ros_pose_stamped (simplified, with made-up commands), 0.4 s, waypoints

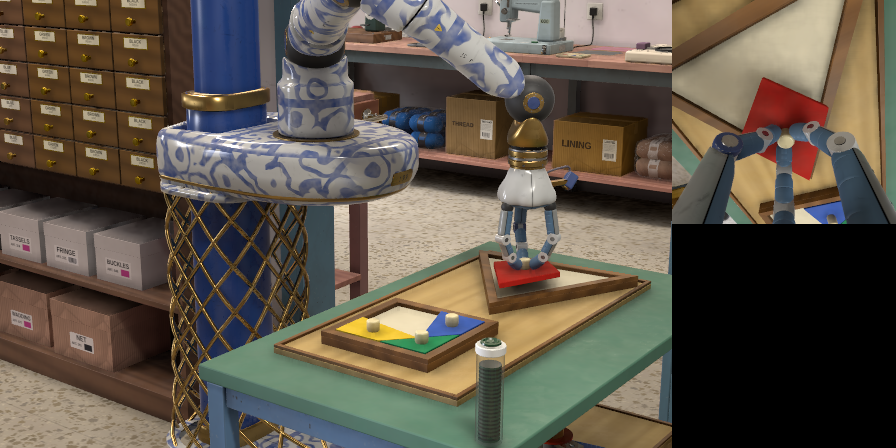R 533 -60 67, 0 -1 -100, 65 -76 1, 12, tips 0 -12 147, 13 8 147, -13 7 147. Base. Camera 1363 -1556 578, -61 75 -26, 78 63 -1
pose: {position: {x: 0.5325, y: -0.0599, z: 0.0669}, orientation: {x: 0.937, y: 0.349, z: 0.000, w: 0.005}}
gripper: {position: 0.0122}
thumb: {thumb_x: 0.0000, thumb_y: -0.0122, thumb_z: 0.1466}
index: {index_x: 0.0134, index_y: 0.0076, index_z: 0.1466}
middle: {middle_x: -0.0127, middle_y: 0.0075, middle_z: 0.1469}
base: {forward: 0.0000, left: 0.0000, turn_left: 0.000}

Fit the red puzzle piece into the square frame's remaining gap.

pose: {position: {x: 0.5182, y: -0.1188, z: 0.0851}, orientation: {x: 0.902, y: 0.432, z: -0.001, w: 0.005}}
gripper: {position: 0.0004}
thumb: {thumb_x: 0.0000, thumb_y: 0.0044, thumb_z: 0.1370}
index: {index_x: -0.0072, index_y: -0.0044, index_z: 0.1329}
middle: {middle_x: 0.0088, middle_y: -0.0050, middle_z: 0.1323}
base: {forward: -0.0001, left: 0.0001, turn_left: 0.000}
